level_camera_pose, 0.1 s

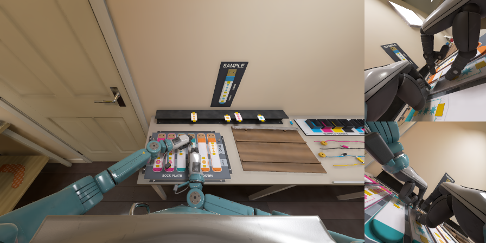R 54 591 287, 0 64 77, 13 -76 64, 11, tips 15 26 124, 16 61 127, 6 43 73. L 47 610 347, 52 80 29, -70 60 -40, 0, tips 21 -44 80, 17 -49 125, 6 -43 75. Base. Head 0 50. Camera 628, 0 77 64, 100 0 0
R513648322500564577513424564011t500500500i500500500m500500500 L512653337552580529430560460000t500500500i500500500m500500500 B500500500 E500500

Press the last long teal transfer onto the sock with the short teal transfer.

R513648321500564576513424564009t500504501i500500498m500500501 L511655337551581529430559459000
